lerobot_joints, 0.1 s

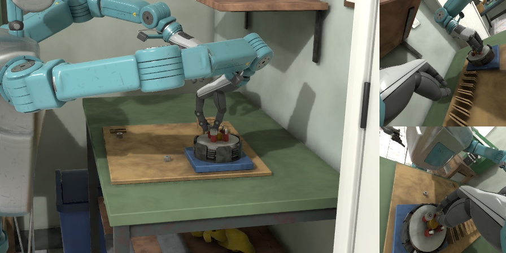R joints 125 44 -108 67 140 -97 -100, 555 -282 103, -1 0 -100, -53 85 0, 7, tips 13 35 124, 24 56 125, 6 58 125. L joints 132 17 -106 83 -73 33 -170, 625 -67 175, 14 -21 -97, -53 81 -26, 1, tips 16 -35 124, 16 -59 125, 7 -43 74. Torso joints 138. Base. Camera -154 -1614 561, 42 86 -29, 90 -44 1
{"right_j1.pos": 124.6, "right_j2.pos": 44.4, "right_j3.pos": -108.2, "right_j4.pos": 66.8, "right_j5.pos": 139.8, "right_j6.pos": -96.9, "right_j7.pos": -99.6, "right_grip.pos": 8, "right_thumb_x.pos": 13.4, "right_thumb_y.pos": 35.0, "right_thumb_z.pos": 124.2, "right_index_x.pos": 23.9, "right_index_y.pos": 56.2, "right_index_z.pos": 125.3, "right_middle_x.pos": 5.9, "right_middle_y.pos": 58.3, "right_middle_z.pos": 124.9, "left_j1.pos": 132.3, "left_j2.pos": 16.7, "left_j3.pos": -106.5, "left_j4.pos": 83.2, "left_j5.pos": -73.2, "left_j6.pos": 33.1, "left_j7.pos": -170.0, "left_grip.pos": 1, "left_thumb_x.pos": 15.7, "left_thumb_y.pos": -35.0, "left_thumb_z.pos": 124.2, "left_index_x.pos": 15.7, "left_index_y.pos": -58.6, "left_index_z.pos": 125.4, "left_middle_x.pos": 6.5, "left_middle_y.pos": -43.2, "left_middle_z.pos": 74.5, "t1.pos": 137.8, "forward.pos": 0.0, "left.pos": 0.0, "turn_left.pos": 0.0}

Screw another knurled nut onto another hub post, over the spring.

{"right_j1.pos": 126.1, "right_j2.pos": 50.5, "right_j3.pos": -108.4, "right_j4.pos": 74.3, "right_j5.pos": 139.5, "right_j6.pos": -86.7, "right_j7.pos": -86.3, "right_grip.pos": 0, "right_thumb_x.pos": 17.2, "right_thumb_y.pos": 51.8, "right_thumb_z.pos": 118.6, "right_index_x.pos": 22.4, "right_index_y.pos": 47.6, "right_index_z.pos": 121.8, "right_middle_x.pos": 6.2, "right_middle_y.pos": 51.3, "right_middle_z.pos": 121.9, "left_j1.pos": 132.2, "left_j2.pos": 16.7, "left_j3.pos": -106.5, "left_j4.pos": 83.2, "left_j5.pos": -73.3, "left_j6.pos": 33.1, "left_j7.pos": -170.0, "left_grip.pos": 1, "left_thumb_x.pos": 15.6, "left_thumb_y.pos": -34.4, "left_thumb_z.pos": 124.3, "left_index_x.pos": 15.6, "left_index_y.pos": -58.7, "left_index_z.pos": 125.4, "left_middle_x.pos": 6.8, "left_middle_y.pos": -43.3, "left_middle_z.pos": 74.0, "t1.pos": 138.2, "forward.pos": -0.2, "left.pos": 0.0, "turn_left.pos": 0.0}
